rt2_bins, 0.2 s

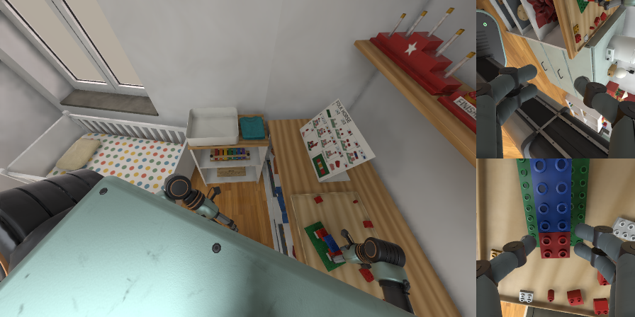R 299 -358 89, 0 1 -100, 70 -72 -1, 40, tips 0 -30 145, 12 28 146, -12 28 146. L 192 93 272, -10 -72 -68, -3 -68 73, 39, tips 0 29 146, 12 -28 147, -12 -28 147. Base. Camera 114 27 868, 50 21 -84, 39 -92 0

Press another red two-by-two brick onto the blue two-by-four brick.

0 144 134 151 128 129 127 164 128 128 128 128 128 128 128 128 128 128 128 128 128 128 128 176 128 128 128 128 128 128 128 128 128 128 128 128
